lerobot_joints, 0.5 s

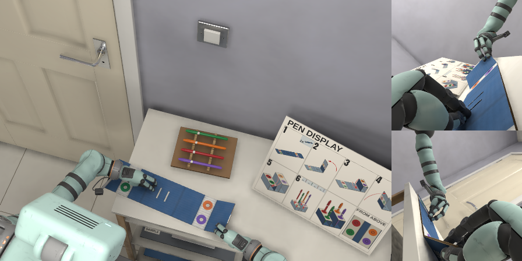R joints 5 27 -2 77 139 -89 -90, 391 -218 29, 36 64 -68, 1 73 68, 0, tips 13 32 104, 18 44 105, 3 43 105. L joints 21 8 -9 64 115 -81 -75, 444 35 11, 11 -64 -76, -12 75 -65, 0, tips 11 -42 102, 18 -42 105, 3 -43 105. Torso joints 286. Base. Camera -126 -296 1678, 44 15 -89, 38 -92 3
{"right_j1.pos": 4.6, "right_j2.pos": 26.8, "right_j3.pos": -1.6, "right_j4.pos": 76.9, "right_j5.pos": 138.9, "right_j6.pos": -88.9, "right_j7.pos": -89.6, "right_grip.pos": 0, "right_thumb_x.pos": 13.4, "right_thumb_y.pos": 32.5, "right_thumb_z.pos": 103.6, "right_index_x.pos": 18.2, "right_index_y.pos": 43.6, "right_index_z.pos": 105.1, "right_middle_x.pos": 2.6, "right_middle_y.pos": 42.5, "right_middle_z.pos": 104.9, "left_j1.pos": 21.4, "left_j2.pos": 7.7, "left_j3.pos": -8.6, "left_j4.pos": 64.0, "left_j5.pos": 114.6, "left_j6.pos": -80.6, "left_j7.pos": -74.7, "left_grip.pos": 0, "left_thumb_x.pos": 10.9, "left_thumb_y.pos": -41.5, "left_thumb_z.pos": 101.7, "left_index_x.pos": 17.9, "left_index_y.pos": -42.2, "left_index_z.pos": 105.5, "left_middle_x.pos": 2.7, "left_middle_y.pos": -43.3, "left_middle_z.pos": 105.1, "t1.pos": 286.3, "forward.pos": 0.0, "left.pos": 0.0, "turn_left.pos": 0.0}

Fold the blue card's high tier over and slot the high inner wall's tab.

{"right_j1.pos": 1.3, "right_j2.pos": 32.7, "right_j3.pos": -8.7, "right_j4.pos": 108.7, "right_j5.pos": 96.8, "right_j6.pos": -71.6, "right_j7.pos": -66.5, "right_grip.pos": 0, "right_thumb_x.pos": 16.1, "right_thumb_y.pos": 55.1, "right_thumb_z.pos": 92.3, "right_index_x.pos": 15.9, "right_index_y.pos": 27.2, "right_index_z.pos": 97.0, "right_middle_x.pos": 4.1, "right_middle_y.pos": 33.4, "right_middle_z.pos": 99.8, "left_j1.pos": 21.9, "left_j2.pos": 7.4, "left_j3.pos": -8.7, "left_j4.pos": 62.4, "left_j5.pos": 114.1, "left_j6.pos": -80.5, "left_j7.pos": -75.2, "left_grip.pos": 0, "left_thumb_x.pos": 13.0, "left_thumb_y.pos": -40.3, "left_thumb_z.pos": 102.1, "left_index_x.pos": 17.5, "left_index_y.pos": -36.0, "left_index_z.pos": 102.6, "left_middle_x.pos": 3.4, "left_middle_y.pos": -38.4, "left_middle_z.pos": 103.8, "t1.pos": 285.4, "forward.pos": 0.0, "left.pos": 0.0, "turn_left.pos": 0.0}
